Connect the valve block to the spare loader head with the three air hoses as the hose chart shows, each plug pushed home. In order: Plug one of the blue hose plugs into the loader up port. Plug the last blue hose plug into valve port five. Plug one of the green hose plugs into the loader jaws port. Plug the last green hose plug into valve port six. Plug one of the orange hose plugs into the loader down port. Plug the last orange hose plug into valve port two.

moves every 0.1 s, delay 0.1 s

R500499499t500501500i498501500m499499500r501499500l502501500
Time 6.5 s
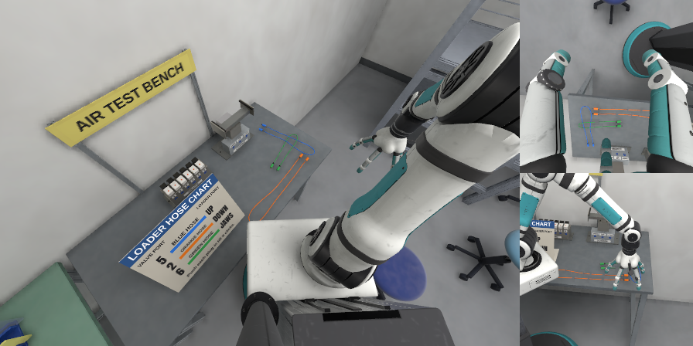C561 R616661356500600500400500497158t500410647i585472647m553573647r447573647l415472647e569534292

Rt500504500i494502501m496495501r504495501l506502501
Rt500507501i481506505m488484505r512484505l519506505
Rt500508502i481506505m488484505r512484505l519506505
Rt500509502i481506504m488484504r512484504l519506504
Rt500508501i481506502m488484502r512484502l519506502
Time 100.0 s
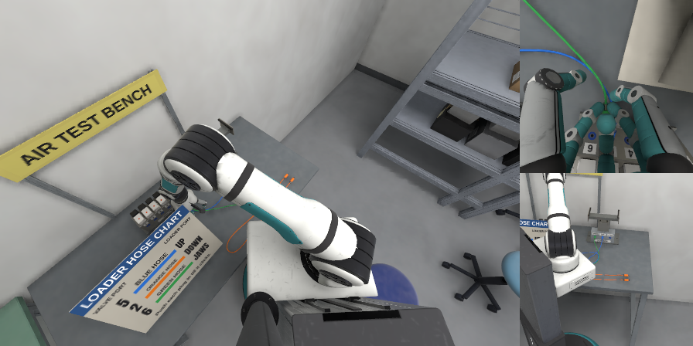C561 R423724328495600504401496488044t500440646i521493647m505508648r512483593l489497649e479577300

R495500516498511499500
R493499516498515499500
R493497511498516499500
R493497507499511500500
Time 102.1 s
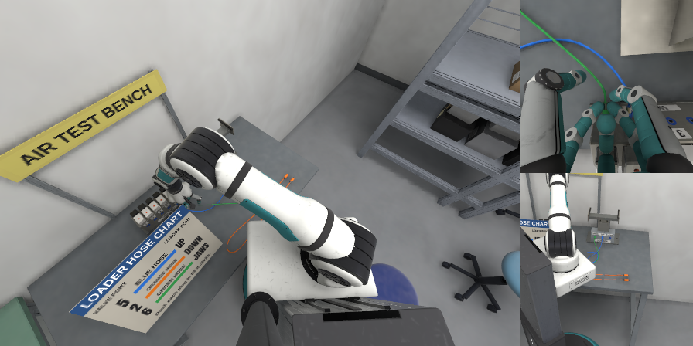C561 R417724337497600503401497512043t500440646i521493647m506506648r512483593l489495649e478583305

R500498500503500504500
R501497500505500505500
R500497500506500506500
R500497500506500506500
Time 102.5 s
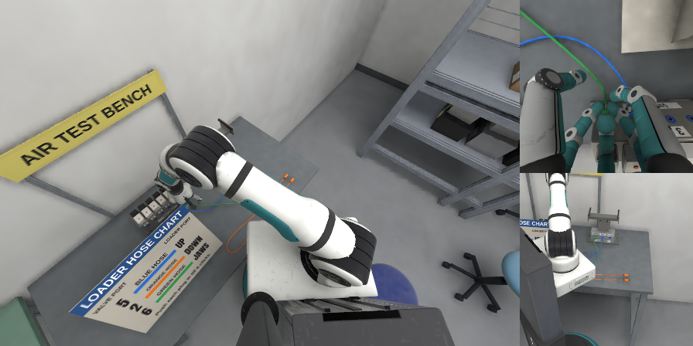C561 R417723338492599507401491512043t500440646i521493647m506506648r512483593l490495649e478581304

R500497499505500506500
R500497500505500507500
R500497499505500506500
R500497499503500504500
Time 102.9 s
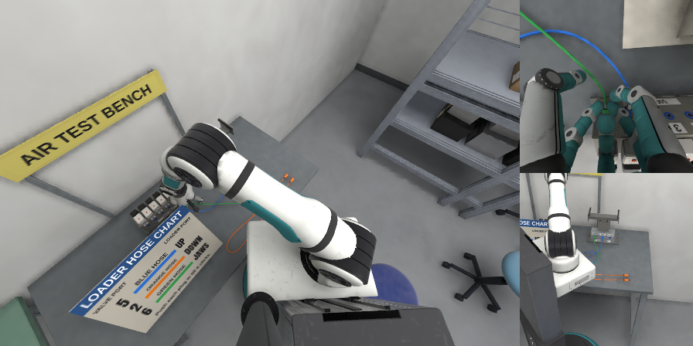C561 R416723338483597515402481511043t500440646i521493647m506505648r512483593l490494649e479577302

hold
hold
hold
R499498501501500501500
R498498501502500502500
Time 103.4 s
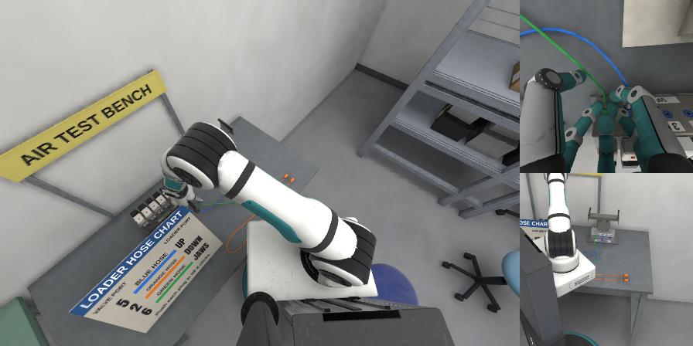C561 R416722338482597516403480511043t500440646i521493647m506505648r512483593l490494649e479577302

R497498502503500503500
R496498503503500504500
R495498504503500504500
R495497504502500503500
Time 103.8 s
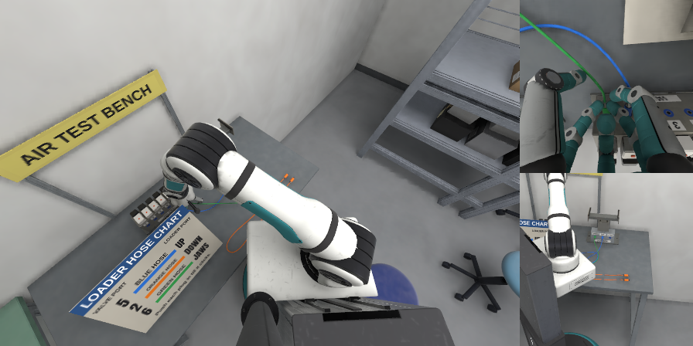C561 R416722339479596519403476510043t500440646i521493647m507503647r512483593l491492649e479577302

R495498503502499503500
R495498504
R495498504501500502500m495507500
Rm495512501
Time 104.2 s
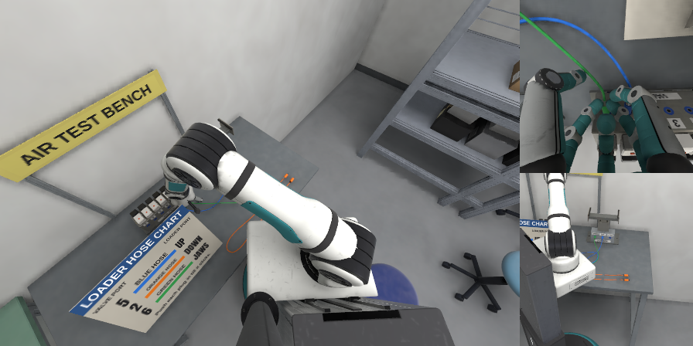C561 R415722339477595521404474509043t500440646i521493647m508501646r512483593l492490648e479577302

R495498503m495512501
Rm495511501
Rm493509501
Rm490504500
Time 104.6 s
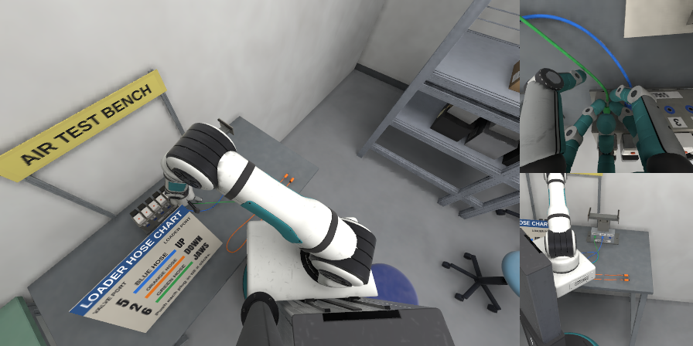C561 R414722340476595521404474510046t500440646i521493647m510508647r512483593l495492647e479577302

hold
hold
R500498500500500500500
R502499498499500499500
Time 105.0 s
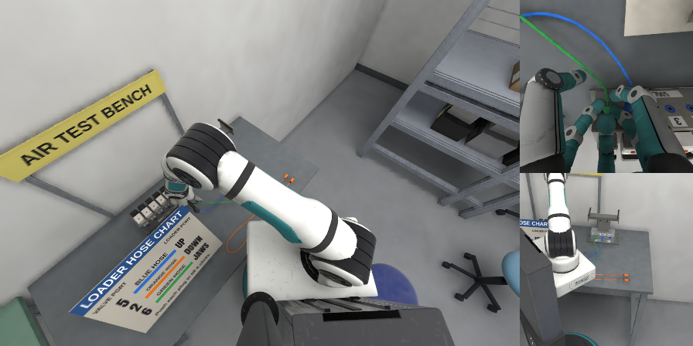C561 R414722340476595521404474510047t500440646i521493647m506513649r512483593l495491647e479577302

R503499497497500497500
R504499496496500496500m496496498l503509497
R505499495497500497500m497494497l505507496
R505500494498500498500m498492497l506504496
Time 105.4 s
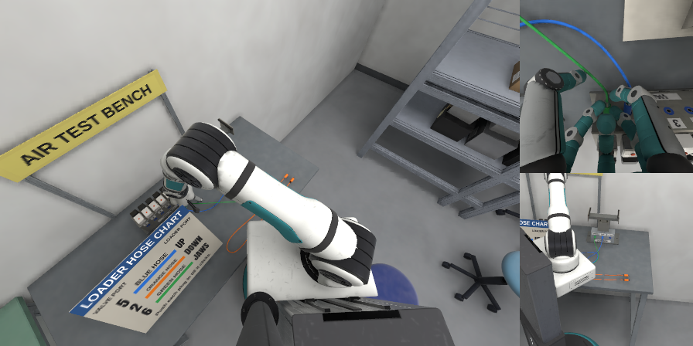C561 R415722338480596518403478511049t500440646i521493647m503517649r512483593l493495648e479577302

R504500495
Rl504501498
Rm499498500
hold
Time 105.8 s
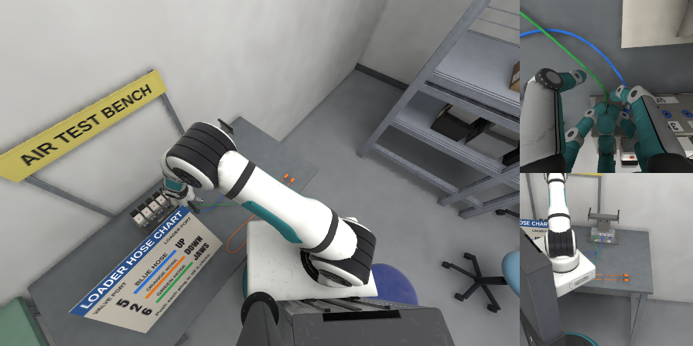C561 R417722337482597516403480511045t500440646i521493647m503511648r512483593l494498647e479577301

Rm504505501l494498501
hold
Rm504505501l494498501
Rm504506500l494498501
Rm505504500l494498500
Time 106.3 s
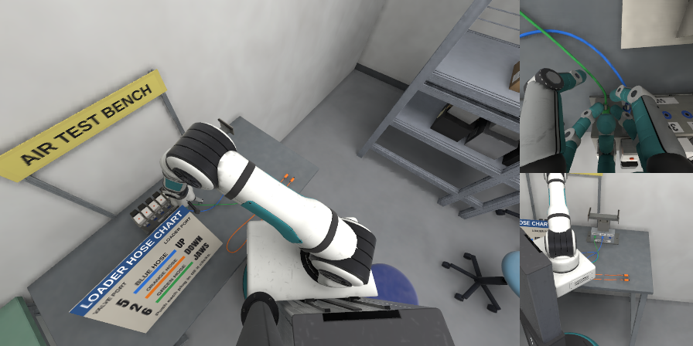C561 R417723337482597516403480511050t500440646i521493647m507517649r512483593l487495648e479577301

Rm506504500l494498500
Rm506503500l494498500
Rm504502499l495499500
Rm502500498l497499499
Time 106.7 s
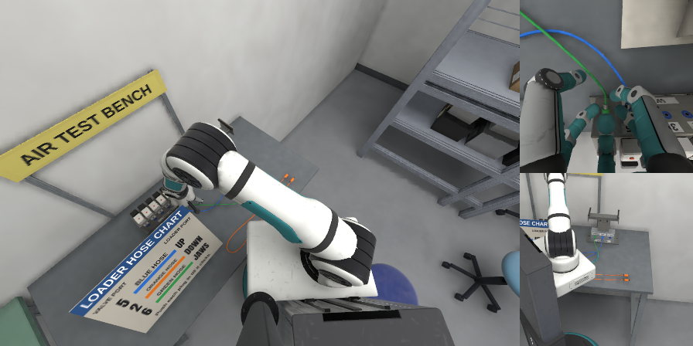C561 R417723337482597516403480511054t500440646i521493647m513520648r512483593l481494647e479577301

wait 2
Rl499500500
hold
Rm497495500l502501500
Rl502501500
hold
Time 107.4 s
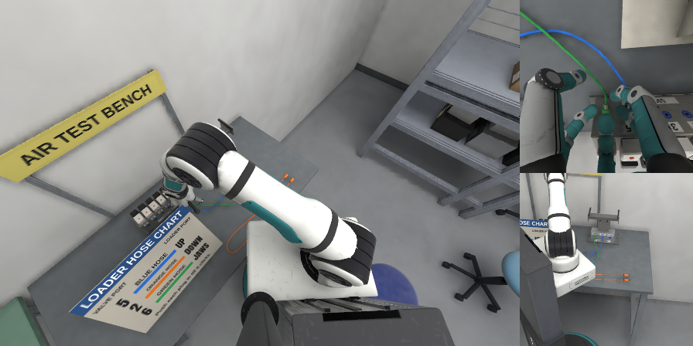C561 R417723337482597516403480511052t500440646i521493647m513518647r512483593l480493647e479577301

hold
hold
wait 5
R500501501
R499503502
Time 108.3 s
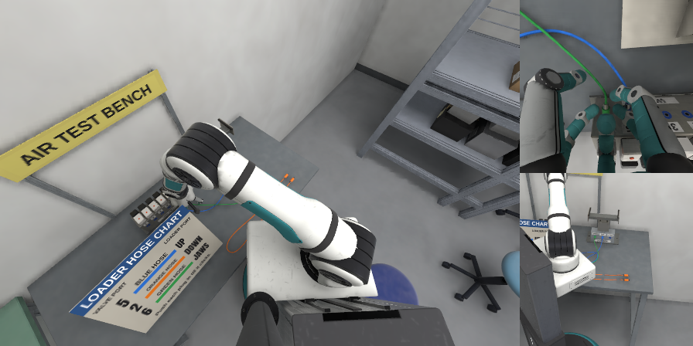C561 R417723337482597516403480511050t500440646i521493647m511515647r512483593l481494646e479577302

R499505502501499500500
R500504500
R500502499
R501500499
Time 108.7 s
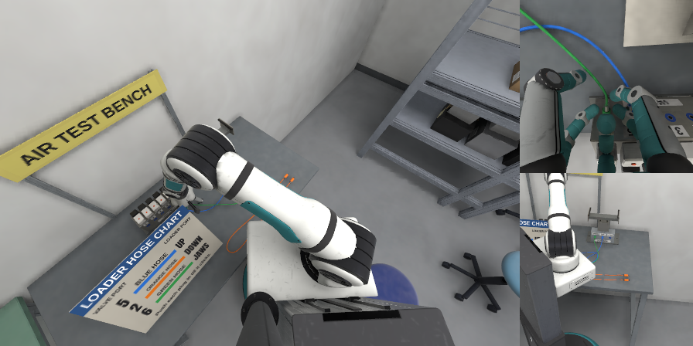C561 R416725338482597517403480510049t500440646i521493647m510514646r512483593l481494646e478579302

R501500499500500499500m501501501
Rm502502501
Rm503502502
Rm504503502
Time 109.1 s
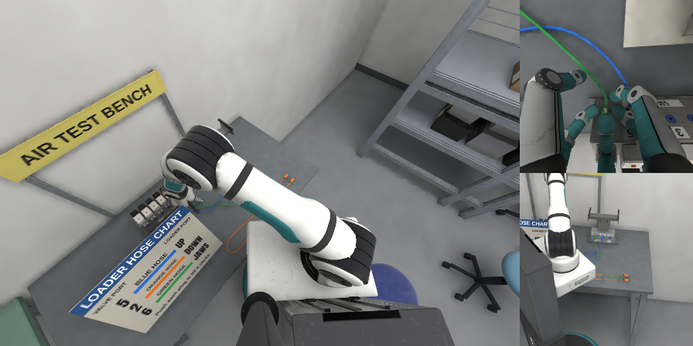C561 R416725338482597516402481510049t500440646i521493647m510514646r512483593l481494646e478579302

Rm505504502
hold
Rm503502501l506502500
Rm496495500
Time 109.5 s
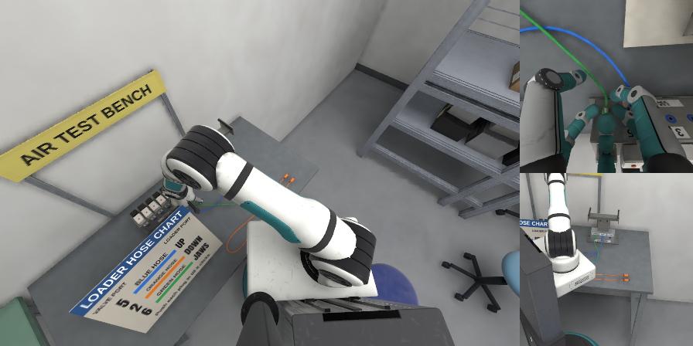C561 R416725338482597516402481510050t500440646i521493647m511515647r512483593l481494646e478579302

Rl507502499
Rl509503497
Rl509503497
Rl509503496
